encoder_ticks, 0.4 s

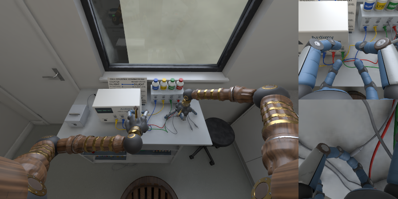R joints 41 78 -126 83 81 -53 41, 678 -277 833, 0 1 -100, 99 14 0, 0, tips 0 -7 163, 137 0 165, 0 8 163, -139 0 164. L joints 54 48 -126 141 -18 -102 -144, 525 69 1074, 82 0 -57, 41 -71 58, 56, tips 0 38 179, 37 0 179, 0 -38 178, -38 0 179. Torso joints 505. Base. Head 0 50. Camera 114 -1 1744, 64 0 -77, 0 -100 0
2515,2941,616,2996,2968,1441,2513,0,0,-7,163,137,0,165,0,8,163,-139,0,164,2659,2598,619,3655,1843,889,406,56,0,38,179,37,0,179,0,-38,178,-38,0,179,505,0,0,2048,2049,2618

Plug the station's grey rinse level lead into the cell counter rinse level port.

2519,2949,621,3008,2969,1434,2517,0,0,-1,158,131,0,169,0,-3,154,-137,0,165,2659,2598,619,3655,1842,889,406,56,0,38,179,37,0,179,0,-38,178,-38,0,178,505,0,0,2048,2049,2618
